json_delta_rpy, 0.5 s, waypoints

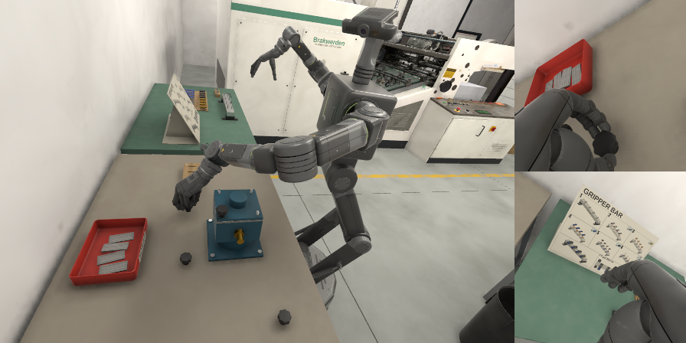R 333 -385 365, 0 0 -100, 100 0 0, 96, tips 15 -12 123, 21 106 124, 4 106 125, -13 107 122, -28 104 102. L 555 289 47, 1 1 -100, -85 -52 -1, 24, tips 15 -26 124, 24 -65 125, 6 -66 125, -10 -40 64, -21 -40 58. Base. Camera 373 945 641, -5 -84 -54, -99 -2 13

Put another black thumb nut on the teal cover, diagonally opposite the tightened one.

{"right": {"position": {"x": 0.0, "y": -0.1, "z": 0.0}}, "left": {"position": {"x": -0.3, "y": 0.2, "z": 11.2}, "rotation": {"roll": 0.0, "pitch": 0.1, "yaw": 0.0}, "grip": 0.10, "thumb": {"thumb_x": 1.9, "thumb_y": -16.1, "thumb_z": -4.0}, "index": {"index_x": -1.0, "index_y": 9.0, "index_z": -3.0}, "middle": {"middle_x": 0.0, "middle_y": 8.0, "middle_z": -3.0}, "ring": {"ring_x": 0.1, "ring_y": 0.1, "ring_z": -4.7}, "little": {"little_x": 0.2, "little_y": 0.0, "little_z": -3.5}}, "base": {"forward": -0.1, "left": -0.1, "turn_left": 0.0}}
